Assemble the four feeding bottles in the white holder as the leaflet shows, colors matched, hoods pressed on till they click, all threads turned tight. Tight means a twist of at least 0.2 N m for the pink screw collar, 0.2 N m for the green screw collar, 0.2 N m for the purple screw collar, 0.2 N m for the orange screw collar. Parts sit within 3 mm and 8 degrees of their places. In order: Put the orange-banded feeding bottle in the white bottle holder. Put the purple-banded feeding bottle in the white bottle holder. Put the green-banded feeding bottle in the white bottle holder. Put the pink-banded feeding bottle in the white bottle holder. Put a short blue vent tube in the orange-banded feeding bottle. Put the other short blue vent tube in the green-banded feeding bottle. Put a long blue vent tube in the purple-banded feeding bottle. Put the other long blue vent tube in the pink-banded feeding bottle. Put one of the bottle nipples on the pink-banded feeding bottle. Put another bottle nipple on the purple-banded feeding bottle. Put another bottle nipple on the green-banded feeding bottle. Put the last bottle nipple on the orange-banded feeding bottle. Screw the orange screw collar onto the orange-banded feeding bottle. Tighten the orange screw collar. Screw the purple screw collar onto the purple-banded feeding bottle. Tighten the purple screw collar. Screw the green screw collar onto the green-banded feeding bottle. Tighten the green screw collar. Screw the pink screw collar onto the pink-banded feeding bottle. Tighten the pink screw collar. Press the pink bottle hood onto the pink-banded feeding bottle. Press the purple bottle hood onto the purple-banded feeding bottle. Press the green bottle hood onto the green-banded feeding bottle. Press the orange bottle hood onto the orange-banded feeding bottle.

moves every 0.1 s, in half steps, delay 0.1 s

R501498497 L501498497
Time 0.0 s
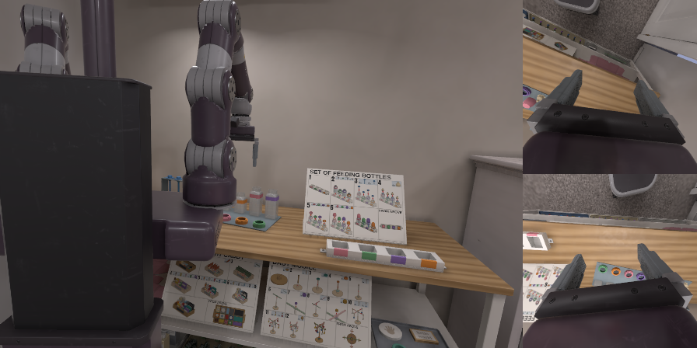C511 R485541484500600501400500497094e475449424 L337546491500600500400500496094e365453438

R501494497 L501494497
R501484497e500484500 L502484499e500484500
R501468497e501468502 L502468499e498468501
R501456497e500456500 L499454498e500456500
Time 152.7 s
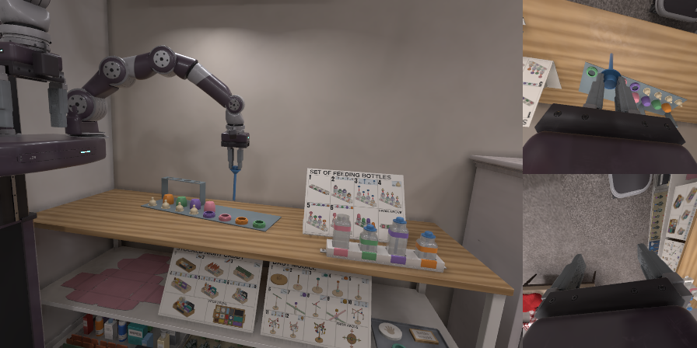C511 R399512379501600500518500598094e343421401 L481548511503599513402500520023e418458501

hold
B502500500
B507500500
B516500500
B525500500
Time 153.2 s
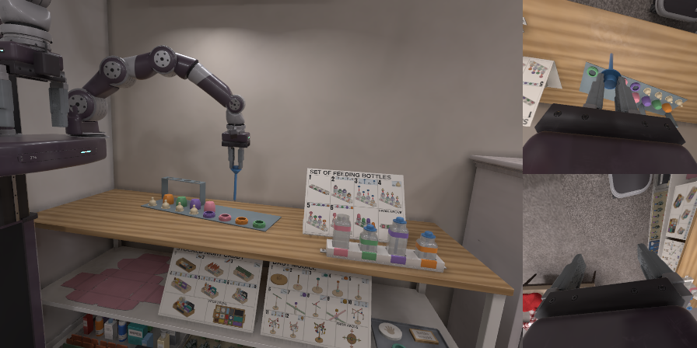C511 R400512378501600500518500598094e344421401 L482547511503599513402501520023e419458501

B533499500
B540499500
B547499500
B553499499
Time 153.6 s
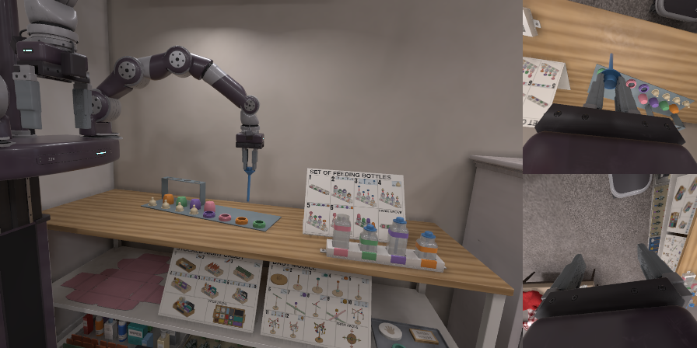C511 R415512375501600500518500598094e357421399 L497548508503599513402500520023e432458498

B557499499
B561499500
B563499500
B565499500
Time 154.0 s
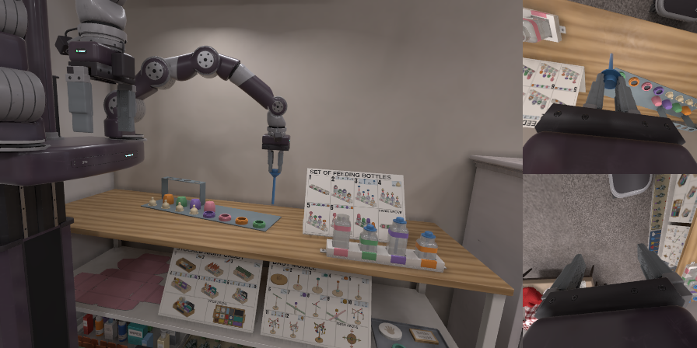C511 R439512370501600500518500598094e380421394 L521548503503599513402500520023e455458494

B565499499
B564499499
B562499500
B559499500
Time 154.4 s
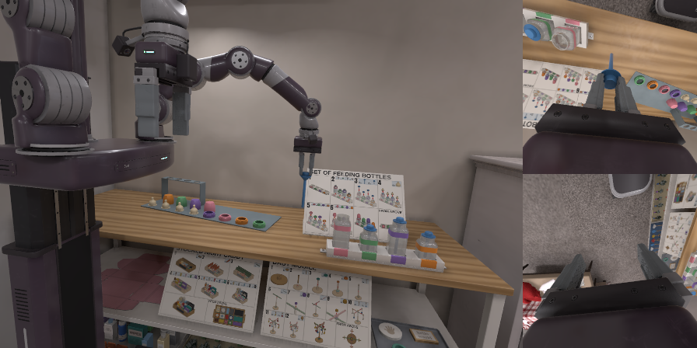C511 R466512365500600500519500598094e407421389 L548548497503599513402500520023e482458488

B554499500
B548499500
B542499500
B535499499
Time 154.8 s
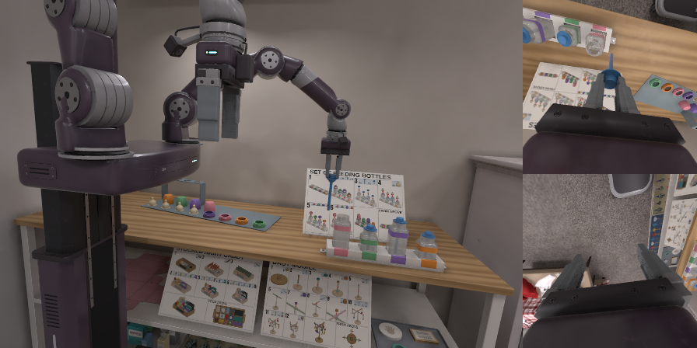C511 R488512360500600500519500598094e429421384 L570548493503599513402500520023e504457484

B527500499
B519500500
B511500500
hold
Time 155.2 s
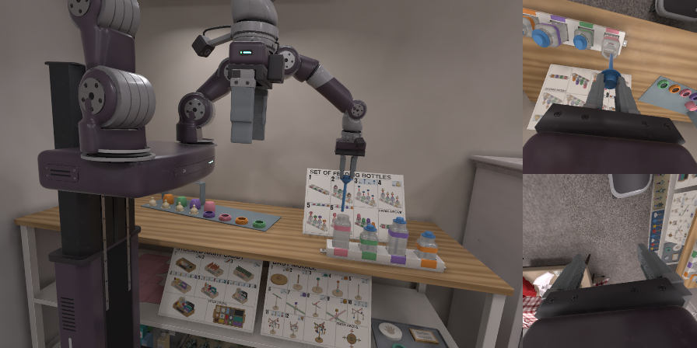C511 R498512358500600500519500598094e441421382 L580548491503599513402500520023e516457481

hold
hold
hold
hold
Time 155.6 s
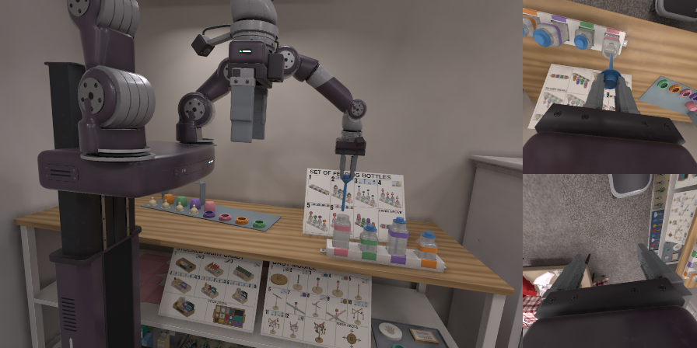C511 R497512358501600500519500598094e442421382 L580547491503599513402501520023e517457481

hold
hold
hold
hold
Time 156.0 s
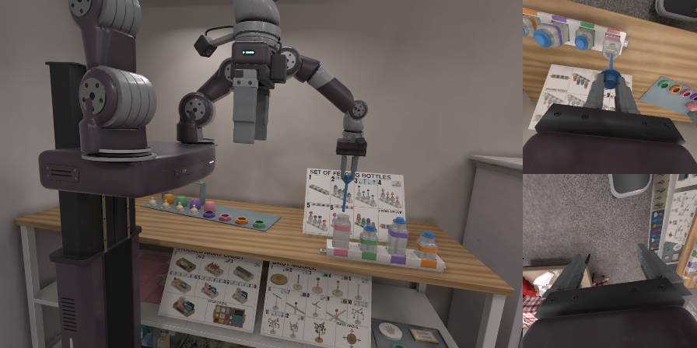C511 R498512358500600500519500598094e442421381 L580548490503599513402500520023e518458481

hold
hold
L500534500
L502568499
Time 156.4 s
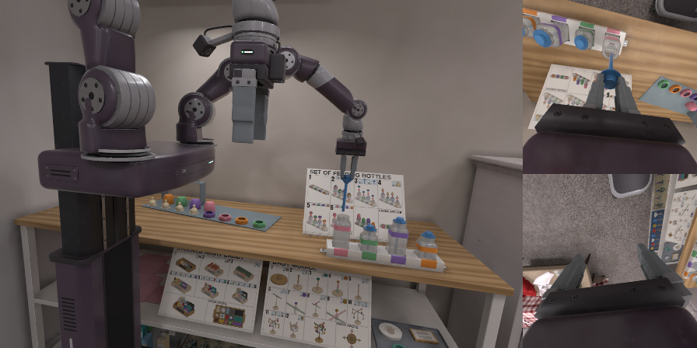C511 R498512358501600500519500598094e442421381 L580548491503599513402501520023e518458481

L500582500500498500500
L500576500
L498564501
L497550499
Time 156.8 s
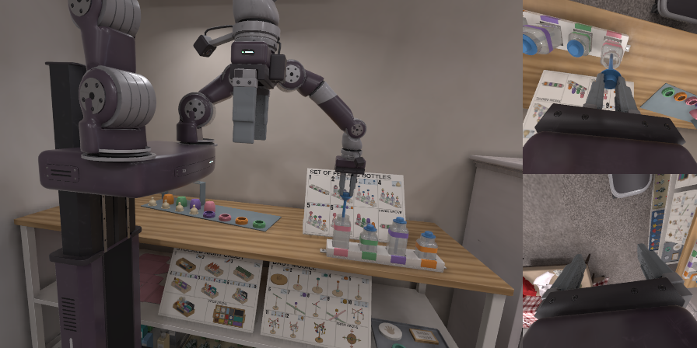C511 R498512358501600500519500598094e442421381 L581565491502599513402500519023e522467481

L497536499
L497526499
L499512498
L497504499
